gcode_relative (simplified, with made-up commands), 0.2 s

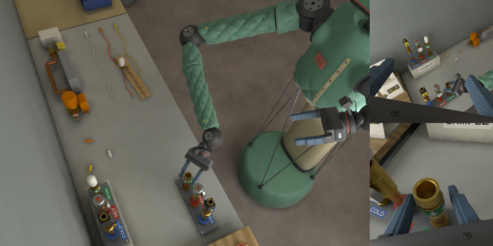R 805 89 124, 73 41 -54, 50 -87 1, 52. L 567 260 660, 82 -42 -38, -55 -75 -38, 110. Base. Camera 1135 555 1523, -27 -44 -86, -90 43 6

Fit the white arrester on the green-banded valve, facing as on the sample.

T1 G91 G1 X-1.8 Y-1.2 Z1.7
